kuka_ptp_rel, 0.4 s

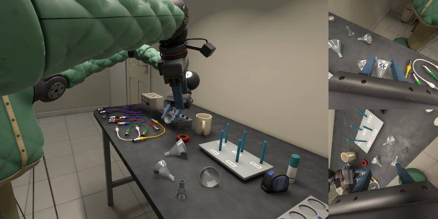R joints 103 18 -81 103 -81 79 -99, 676 193 1087, 11 35 -93, 13 -93 -33, 68. L joints -25 109 16 116 150 -69 80, 573 392 940, -22 -70 -68, -92 38 -8, 44. Torso joints 522. Camera 809 -318 1214, -32 90 -30, 94 35 3

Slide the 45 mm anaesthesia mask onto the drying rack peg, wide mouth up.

R: PTP_REL {A1 -6.20, A2 -0.24, A3 2.72, A4 0.41, A5 -8.50, A6 -15.07, A7 -4.11}
L: PTP_REL {A1 -1.90, A2 -5.96, A3 5.72, A4 -0.37, A5 2.60, A6 14.22, A7 13.05}
L: GRIP(38.2)
SET_torso({t1 -1.0})
